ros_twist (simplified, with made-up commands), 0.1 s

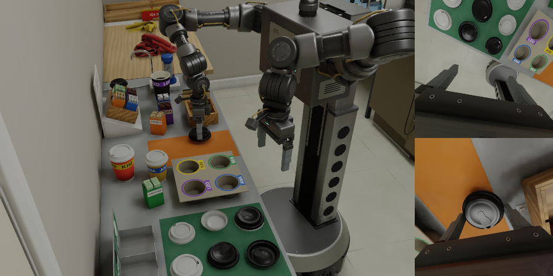R 431 -122 35, 6 12 -99, -42 -90 -14, 86. L 434 416 282, 0 0 -100, 0 -100 0, 110. Base. Camera 940 1158 955, -32 -76 -57, -91 41 -3

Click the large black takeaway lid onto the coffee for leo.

right_twist: {linear: {x: -0.006, y: -0.002, z: 0.055}, angular: {x: 0.00, y: 0.00, z: 0.00}}
right_gripper: {position: 0.083}
left_twist: {linear: {x: 0.000, y: 0.000, z: 0.000}, angular: {x: 0.00, y: 0.00, z: 0.00}}
left_gripper: {position: 0.110}
cmd_vel: {linear: {x: 0.000, y: 0.000}, angular: {z: 0.00}}
